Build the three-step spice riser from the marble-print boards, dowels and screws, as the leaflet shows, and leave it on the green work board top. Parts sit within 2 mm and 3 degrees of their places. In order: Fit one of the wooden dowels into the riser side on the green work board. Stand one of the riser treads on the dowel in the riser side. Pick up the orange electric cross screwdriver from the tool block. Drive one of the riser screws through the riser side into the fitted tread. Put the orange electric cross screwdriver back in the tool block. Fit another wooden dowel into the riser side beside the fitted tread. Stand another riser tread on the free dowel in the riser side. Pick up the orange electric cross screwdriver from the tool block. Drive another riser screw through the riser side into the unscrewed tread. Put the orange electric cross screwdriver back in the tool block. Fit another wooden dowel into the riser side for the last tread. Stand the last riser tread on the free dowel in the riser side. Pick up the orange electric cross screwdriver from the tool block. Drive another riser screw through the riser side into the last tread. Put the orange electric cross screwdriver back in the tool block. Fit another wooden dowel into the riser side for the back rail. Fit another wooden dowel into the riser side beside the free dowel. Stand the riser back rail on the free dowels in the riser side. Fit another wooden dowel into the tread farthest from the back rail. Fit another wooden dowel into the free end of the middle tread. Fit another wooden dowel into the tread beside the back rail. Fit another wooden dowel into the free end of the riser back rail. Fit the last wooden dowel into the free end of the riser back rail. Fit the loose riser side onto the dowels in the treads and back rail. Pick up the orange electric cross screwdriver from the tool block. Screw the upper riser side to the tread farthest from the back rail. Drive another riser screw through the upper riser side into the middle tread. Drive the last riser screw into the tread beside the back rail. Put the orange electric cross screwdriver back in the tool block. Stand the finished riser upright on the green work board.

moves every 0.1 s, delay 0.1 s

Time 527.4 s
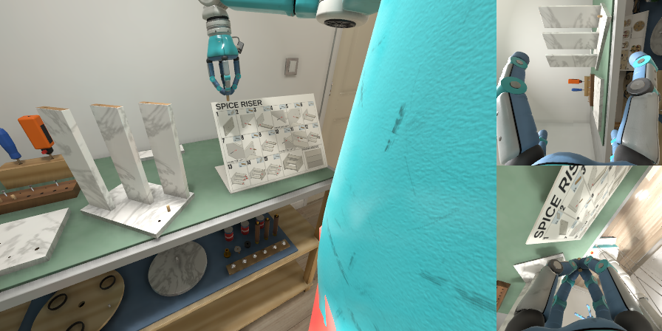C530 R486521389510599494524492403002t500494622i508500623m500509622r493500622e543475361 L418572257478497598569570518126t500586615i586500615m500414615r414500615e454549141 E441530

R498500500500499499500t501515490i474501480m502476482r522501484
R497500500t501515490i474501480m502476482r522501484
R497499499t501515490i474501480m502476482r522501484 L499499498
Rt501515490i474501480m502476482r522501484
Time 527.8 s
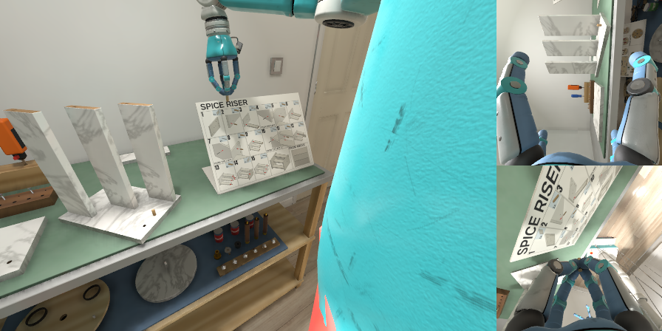C530 R486522388511599494525491404002t500494622i508500623m500509622r493500622e546475360 L418572257477498597569570518126t500586615i586500615m500414615r414500615e455549141 E441530

Rt501515490i474501480m502476482r522501484
Rt501515490i474501480m502476482r522501484
Rt501515490i474501480m502476482r522501484
Rt501515490i474501480m502476482r522501484 L500499500
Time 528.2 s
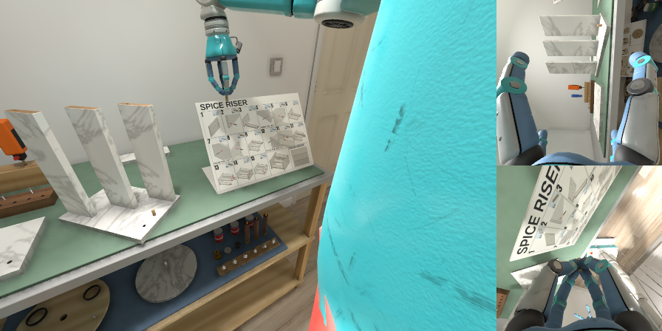C530 R485521388511599494525491403002t500494622i508500623m500509622r493500622e545476360 L418572256477498597569570518126t500586615i586500615m500414615r414500615e454549141 E441530

Rt501515490i474501480m502476482r522501484
Rt501515490i474501480m502475482r522501484 B500500500
R500501495500497500500t501515490i474501480m502475482r522501484
R499505488500493501500t501515490i474501480m502476482r522501484
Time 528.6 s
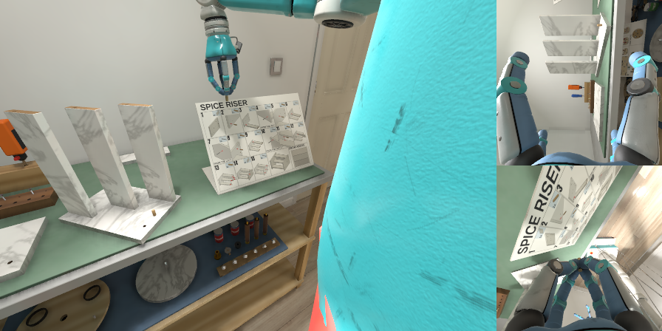C530 R485521388511599494525491404002t500494622i508500623m500509622r493500622e545476360 L418572256477497597569570518126t500586615i586500615m500414615r414500615e454549141 E441530

R500510475499486502500t501515490i474501480m502476482r522501484
R502515462499478503500t501515490i474501480m502476482r522501484
R501520455499472503500t501515490i474501480m503475482r522502484
R500524451499468503500t501515490i474501480m503475482r522502484
